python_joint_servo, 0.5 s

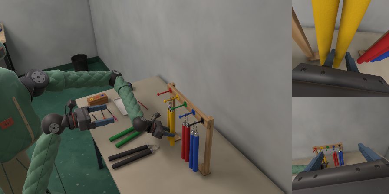R joints 57 18 -28 122 -134 65 10, 758 39 603, 65 76 -7, 76 -64 13, 110. L joints 48 63 -62 110 8 -80 -91, 827 504 150, 70 53 -48, 61 -79 0, 34. Torso joints 720. Camera 1360 -663 1288, -42 71 -56, 88 48 -6
right.servo_j([0.993, 0.321, -0.496, 2.121, -2.336, 1.127, 0.181])
right.gripper.move(0.110)
left.servo_j([0.840, 1.095, -1.080, 1.926, 0.136, -1.404, -1.594])
left.gripper.move(0.034)
torso.move(0.720)

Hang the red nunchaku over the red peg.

right.servo_j([0.992, 0.321, -0.496, 2.118, -2.335, 1.125, 0.180])
left.servo_j([0.880, 0.967, -1.114, 1.936, 0.097, -1.549, -1.595])
